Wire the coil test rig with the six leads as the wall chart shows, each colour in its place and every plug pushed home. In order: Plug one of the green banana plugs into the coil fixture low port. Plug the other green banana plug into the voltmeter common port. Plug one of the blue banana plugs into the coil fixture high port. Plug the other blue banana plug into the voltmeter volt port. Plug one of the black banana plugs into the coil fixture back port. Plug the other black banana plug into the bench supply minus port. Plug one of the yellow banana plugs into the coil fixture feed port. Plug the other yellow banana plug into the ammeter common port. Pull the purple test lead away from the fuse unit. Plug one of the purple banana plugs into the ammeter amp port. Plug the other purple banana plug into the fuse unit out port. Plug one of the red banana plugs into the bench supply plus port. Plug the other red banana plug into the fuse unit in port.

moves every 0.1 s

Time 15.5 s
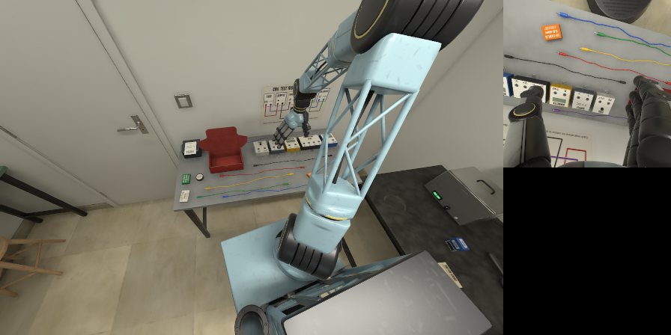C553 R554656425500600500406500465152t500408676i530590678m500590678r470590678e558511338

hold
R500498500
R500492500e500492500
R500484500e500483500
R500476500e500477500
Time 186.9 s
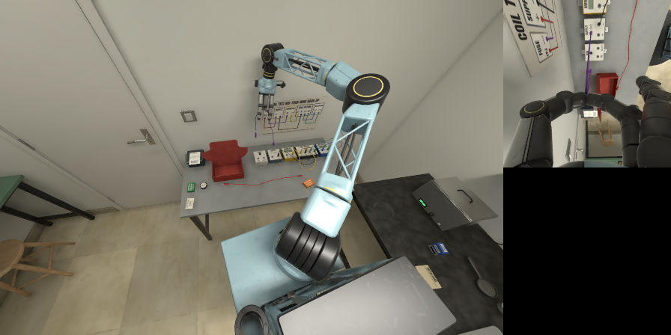C553 R515640475487599499509500400000t500488659i530593677m500506662r470594677e593573383

Ri500498501m500485491r500498501
Ri500501500m500485490r500501500
Ri500502499r500503499
hold
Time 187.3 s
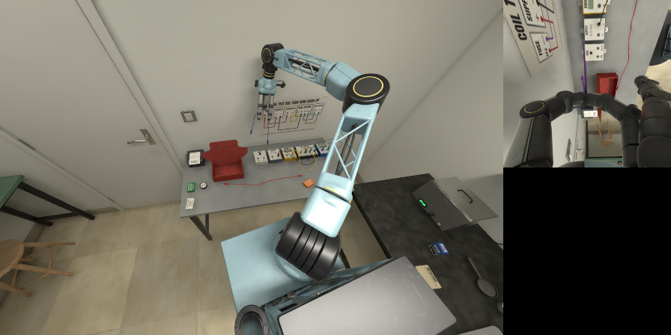C553 R515640475487599499509500400000t500488660i530592678m500506662r470593677e592573383

Ri500502499
hold
hold
hold
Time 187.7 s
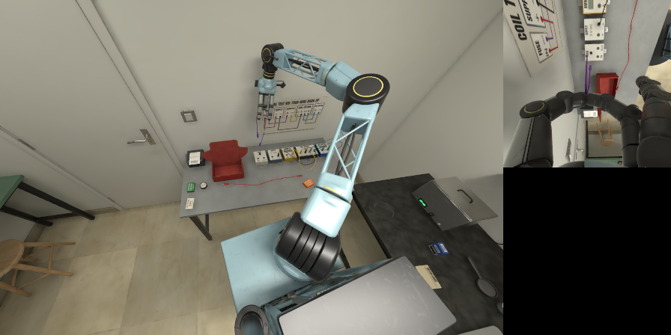C553 R515640475487599499509500400000t500488660i530594677m500506662r470594677e592573383

hold
hold
hold
hold
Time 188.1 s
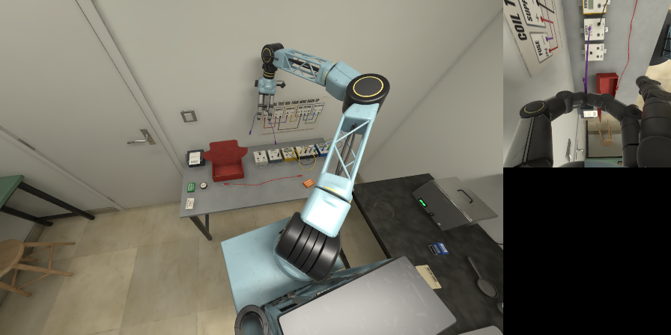C553 R515640475487599499509500400000t500488660i530594677m500506662r470594677e592573383

hold
hold
hold
hold
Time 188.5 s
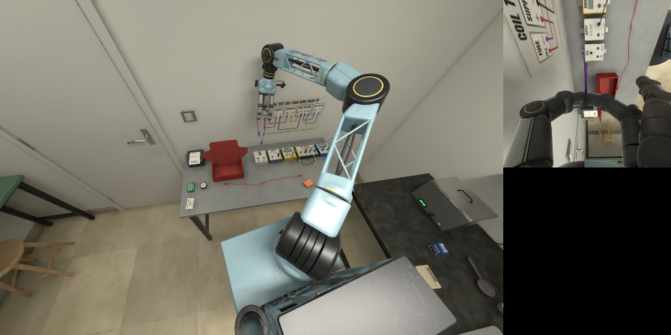C553 R515640475487599499509500400000t500488660i530594677m500506662r470594677e592573383

hold
hold
hold
hold
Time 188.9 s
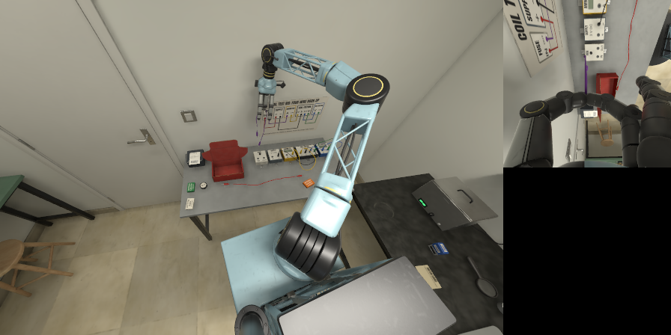C553 R515640475487599499509500400000t500488660i530594677m500506662r470594677e592573383

hold
R501500491500503500500
R501500480500506501500
R502500466500510501500e525489479
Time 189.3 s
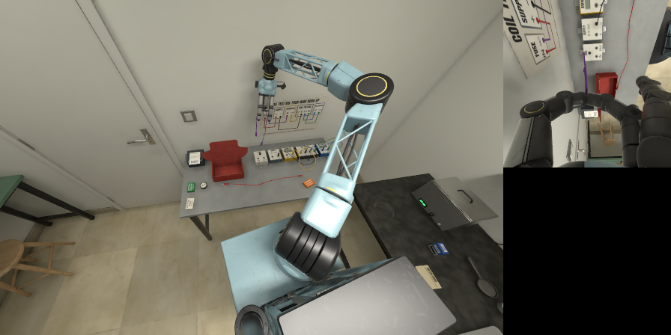C553 R515641471486599499505500400000t500488660i530594677m500506662r470594677e595572381

R503500456500513502500t500511492m500482488r500501499
R503502450499515502500t500513491m500480486
R503501447499516502500t500515490m500477484
R502502446499516502500t500516489m500475482
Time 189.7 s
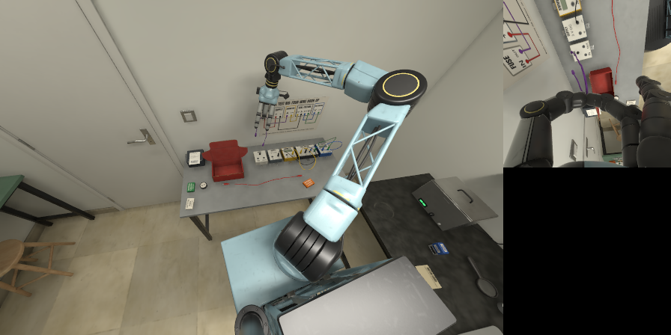C553 R516641452485599503485500401000t500488659i530594677m500506662r470594676e607564369

R501502447499516502500t500518487m500473479
R499503449499516502500m500472478e516478468
R494503451499516501500e510478471
R488505453499516501500
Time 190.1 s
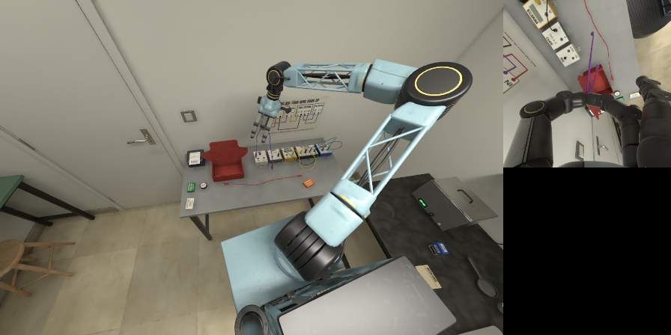C553 R515643432484598506463500407000t500488659i530594677m500506662r470595676e613553355

R484506455499516501500
R482507456499516501500
R482507457499516500500
R481507457499516500500
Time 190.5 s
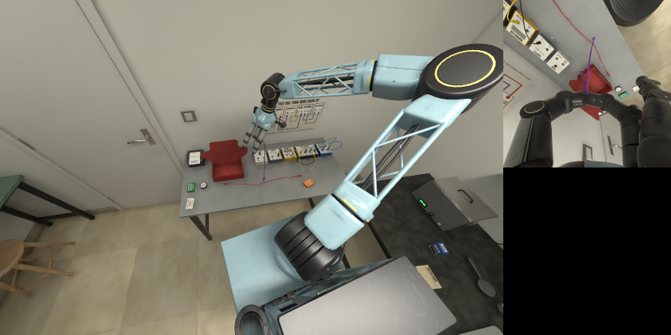C553 R509646414485598510442499418000t500488659i530594677m500506662r470595676e610541346

R481508459499515500500
R481509465499514501500
R480510472500513501500
R478511477500511500500e474482500
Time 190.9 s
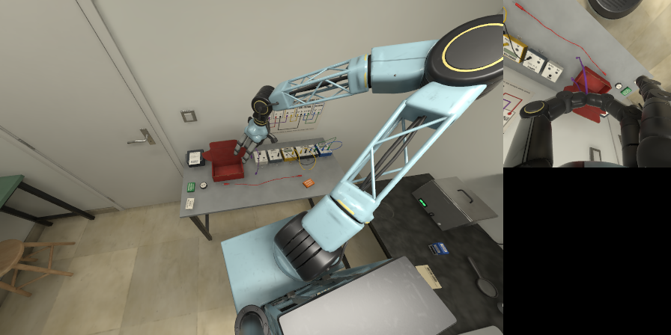C553 R501650399487598512427499432000t500488659i530594677m500506662r470595676e600530341

R478511480500510500500
R479512482499510500500
R481512484499510501500
R484515488500508500500
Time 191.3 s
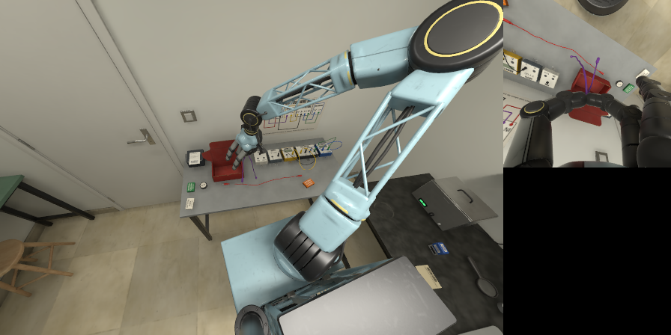C553 R493655391489598513417499444000t500488659i530594677m500506662r470595676e588524342

R489517494500505500500
R496519500500503500500
R504521505500502501500
R513524508
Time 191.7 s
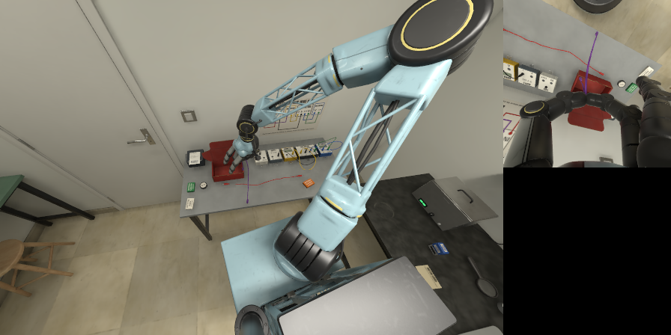C553 R491663391490598514414498449000t500488659i530594677m500506662r470595676e581523346

R521525510500501500500
R526526513e512513511
R528526514e515515510
R528526514e516515510
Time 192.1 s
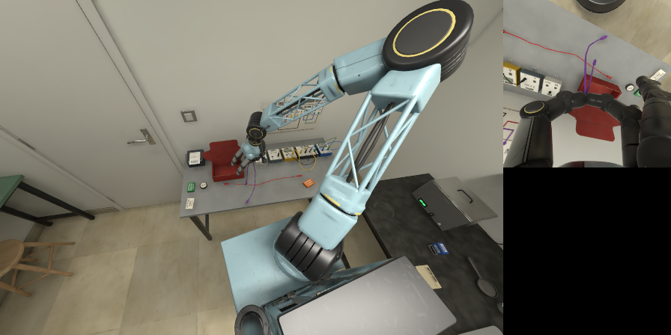C553 R500673396490598514414498449000t500488660i530594677m500506662r470595676e586529351

R528525514e514515509
R528525513e514515509
R528526513
R528526514
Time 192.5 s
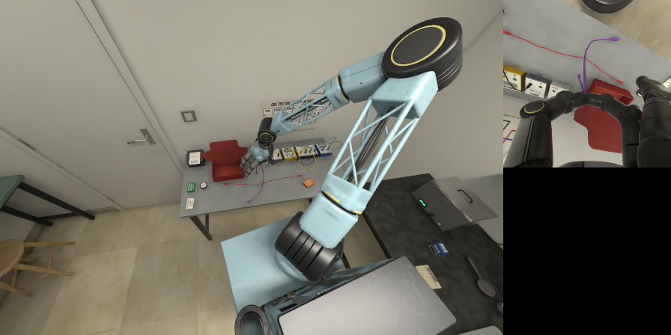C553 R511684402489598514414498449000t500488660i530594677m500506662r470595676e592535355

R528526514
R530527514
R531528514500500500500e520522507
R533528515e523525506
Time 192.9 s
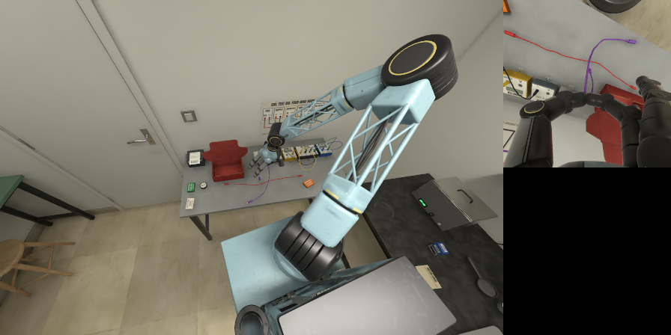C553 R523695408489598514414498449000t500488660i530594677m500506662r470595676e599543358

R534529515
R534529515500500501500
R532530514
R531532514500500501500m500474480r500499501
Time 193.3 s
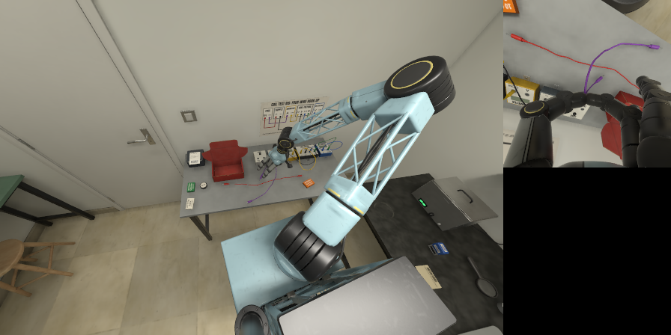C553 R536707414488598513414496449000t500488660i530594677m500506662r470595676e609554360

R530535513499500501500t500515490i500499500m500478484
R528537512499500501500t500516489m500475482e521535506
R527537512499500501500m500476482
R526537511500500502500i500501500m500475482
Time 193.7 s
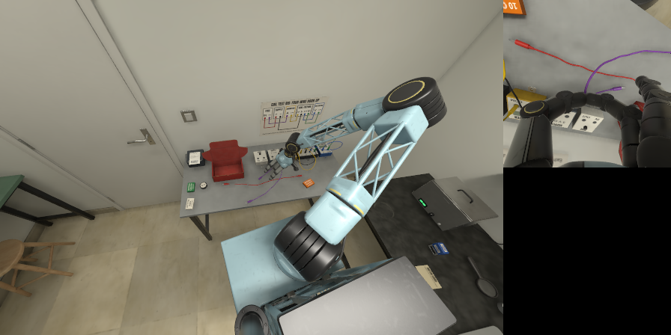C553 R548721419486598511414494449000t500488660i530593677m500506662r470594677e617568363

R523537510500500502500t500518487m500473479
R521538508t500519486m500472478
R518537508499501501500e514536504
R515533507499500501500r500501499e512533503
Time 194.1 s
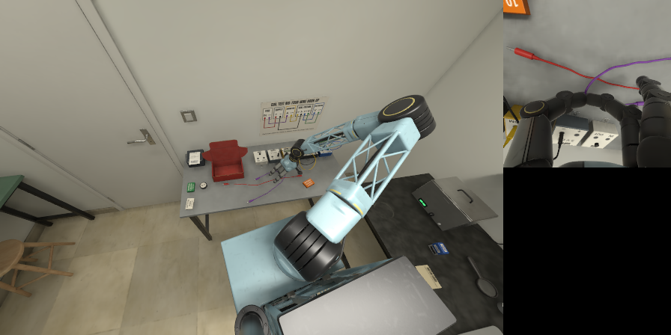C553 R557736424484598510414491449000t500488659i530594677m500506662r470594677e623582365

R513527505500500501500t500517487m500474480r500500499
R508519503t500518487m500473479
R504511502m500472478
R502504501500500500500t500517488m500474481
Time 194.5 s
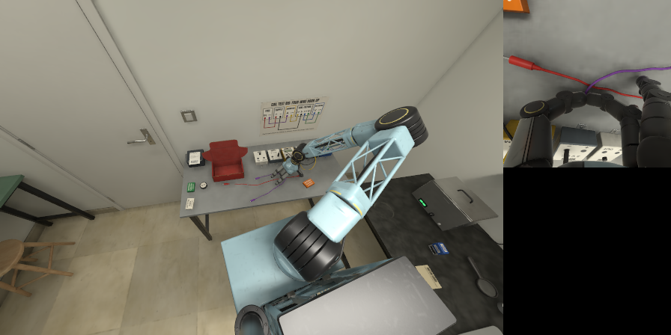C553 R560745425482598510414490449000t500488660i530594677m500506662r470594676e625590366

R501501501t500514490i500498500m500478485r500499501
Rt500511493i500497501m500484489r500497502
Rt500510493m500485490r500498501
Ri500501500r500500501
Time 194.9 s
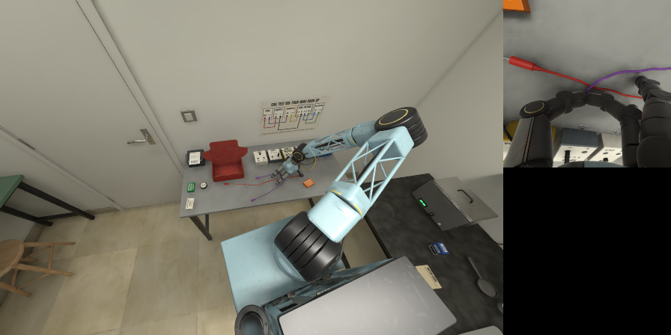C553 R561745425482598510414490449000t500488660i530592677m500506662r470592677e626591366

Rr500502499
Rt500508494i500505498m500487491r500505498
Rt500500497i500516492m500499495r500515492
Rt500491499i500517491m500511498r500522487
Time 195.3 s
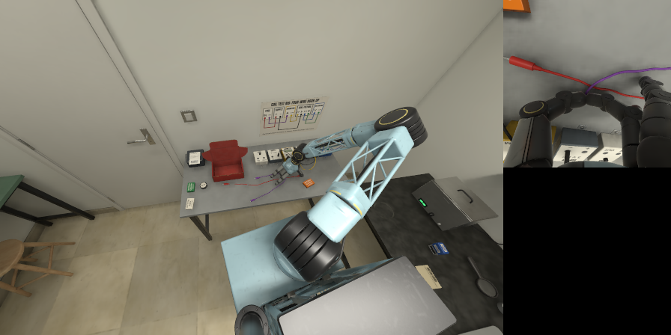C553 R561745426482598510414490449000t500487658i530602673m500507660r470602673e625591366

Rt500488500i500526483m500516499r500525484
Rt500488500i500519486m500515501r500518487
Rt500493500i500512491m500508501r500511491
Rt500497499i500505496
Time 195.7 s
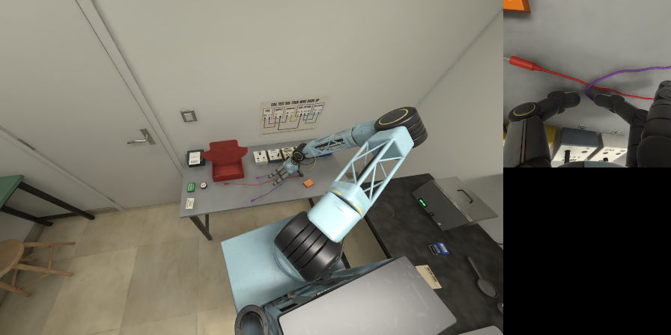C553 R561745426482598510414490449022t500476658i530623659m500521660r470621660e625591366

Rr500505496
Rr500503497
Rr500504497
Ri500502498r500501499
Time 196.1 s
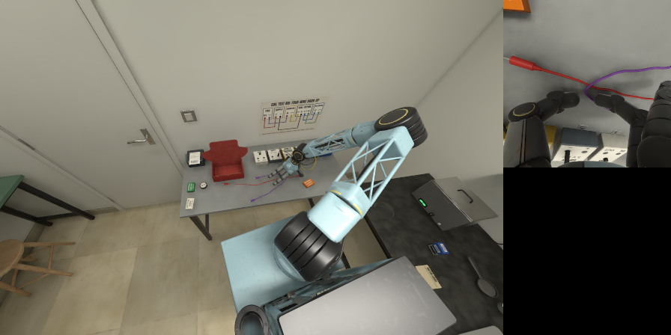C553 R561745426482598510414490449023t500475658i530623659m500521660r470625657e625591366

hold
Rt500501500
Rr500502498
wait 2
R500495500
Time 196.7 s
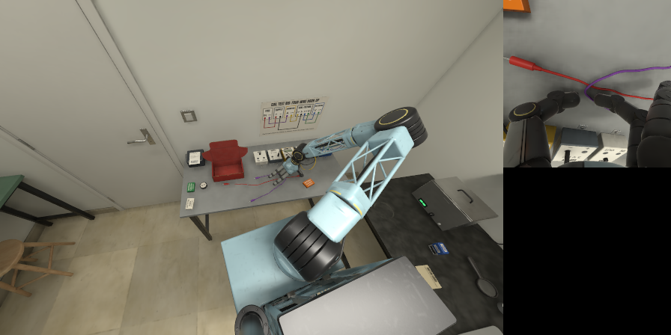C553 R561745426482598510414490449022t500476658i530623659m500521660r470623659e625591366

R499490500500499500500
R495486499501496501500
R489486498502492502500
R483488498502487503500
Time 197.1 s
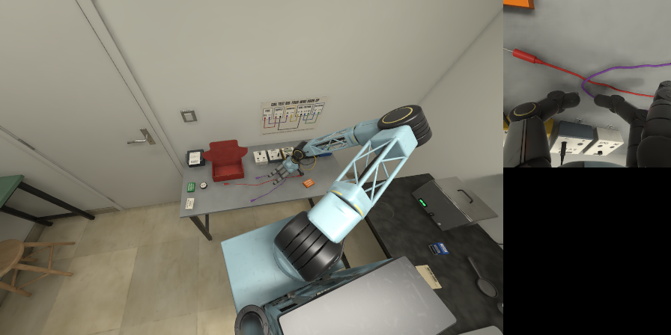C553 R559741425481598510417490445022t500476658i530623659m500521660r470623659e626588364

R478491498503484503500
R476494498503482504500
R475495498504481504500
R476495497504481504500e509516496
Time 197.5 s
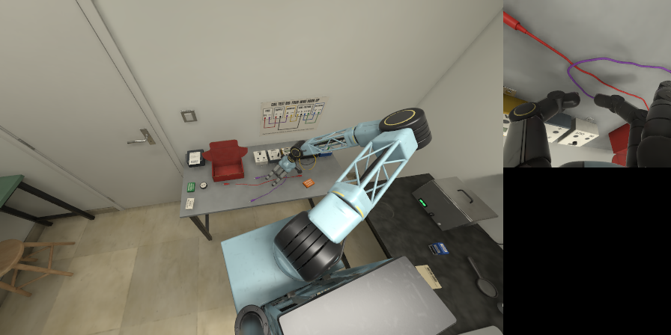C553 R549738424474596509434489426022t500476658i530623659m500521660r470623659e628590363

R476494497503481505500e509518496
R476494497502481505500e510522496
R476494499502481505500e507521498
R475495498502482506500e506523499
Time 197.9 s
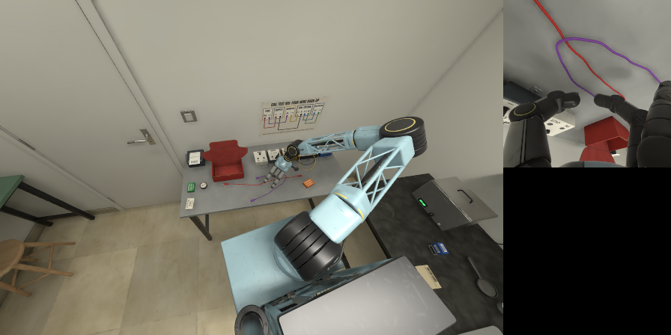C553 R541736423468594506454489412022t500476658i530623659m500521660r470623659e631598362

R475495498502482506500e505524500
R475494498502481506500e504526501
R475495499502481506500e503527502
R476495499501481505500e499526505
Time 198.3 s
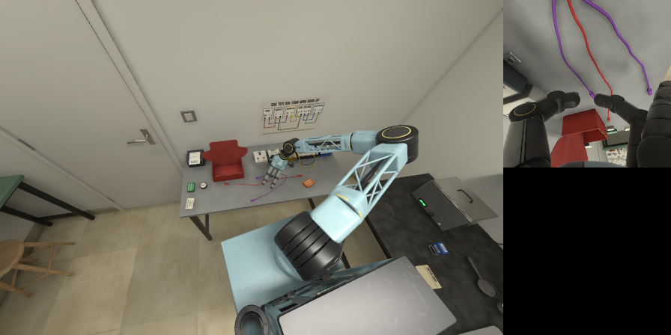C553 R529733422459591498483490402022t500476658i530623659m500521660r470623659e632608363

R476495498500482505500
R475495498499482506500
R474494499499481506500
R475496498500481506500
